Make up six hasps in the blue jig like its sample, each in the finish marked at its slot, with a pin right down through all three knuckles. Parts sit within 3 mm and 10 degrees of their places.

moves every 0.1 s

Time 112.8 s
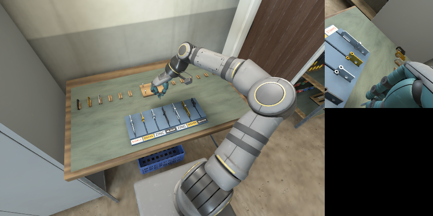C552 R496629370500600501401500487002t513531604i521543606m505547605e562570310

R516500450499480500500
R512500463499485500500
R508500478499491500500
R504500489
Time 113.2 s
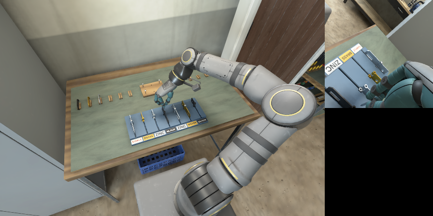C552 R501629356500600500405500469002t513531604i521543606m505547605e566569303

hold
hold
hold
R502505501501500500500
R503510501502500499500
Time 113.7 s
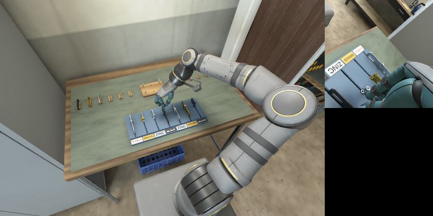C552 R501629355500600500405500468002t513531604i521543606m505547605e567569302

R502512501
R500510501
R498508501501500500500
R497507502
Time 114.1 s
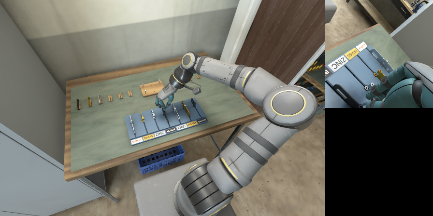C552 R501633355501600502405501468002t513531604i521543606m505547605e567569302

R498507501
R500508500
R501510500
R501512500
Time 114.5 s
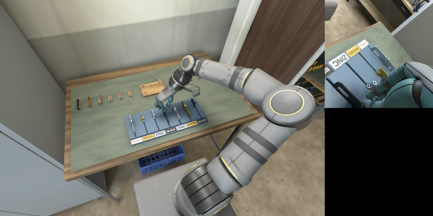C552 R501635356501600502405501468002t513531604i521543606m505547605e567570303

R500513500
R500514500
R500510500
hold
